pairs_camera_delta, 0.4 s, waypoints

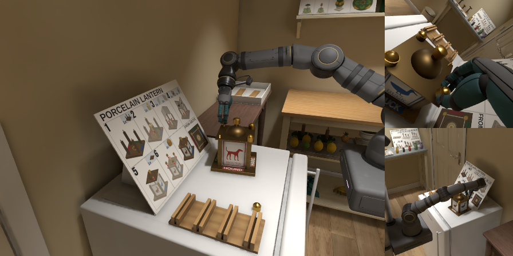R 115 -30 852, 1 94 33, -36 31 -88, 15, tips 13 26 105, 18 52 106, 4 53 105. Base. Camera 459, -3 -92 -40

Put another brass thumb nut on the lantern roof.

position x=+0 y=+10 z=+4 rotation rx=+0.3 ry=+0.5 rz=+0.0 grip=-15 thumb thumb_x=+1 thumb_y=+9 thumb_z=-2 index index_x=-1 index_y=-6 index_z=-2 middle middle_x=+0 middle_y=-3 middle_z=-1 | base forward=+0 left=+0 turn_left=+0.0
